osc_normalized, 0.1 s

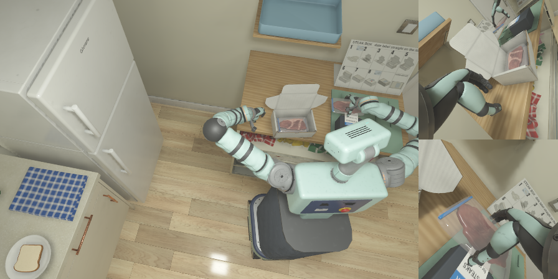R 482 -253 1022, 1 -1 -100, 99 -14 1, 81, tips 13 -8 103, 18 95 100, 4 94 104. L 431 229 1016, 11 -13 -99, -63 75 -17, 35, tips 13 -15 104, 18 -63 105, 3 -63 105. Base. Camera -291 491 2250, 44 0 -90, -2 -100 -1

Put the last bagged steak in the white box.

[-0.044, 0.130, 0.002, -0.004, 0.002, 0.025, -0.84, 0.000, 0.000, 0.000, 0.000, 0.000, 0.000, 0.000, 0.000, 0.000, 0.000, 0.000, 0.000, 0.000, 0.000, 0.000, 0.12, 0.000, 0.000, 0.000, 0.000, 0.000, 0.000, 0.000, 0.000, 0.000, 0.000, 0.000, 0.000]
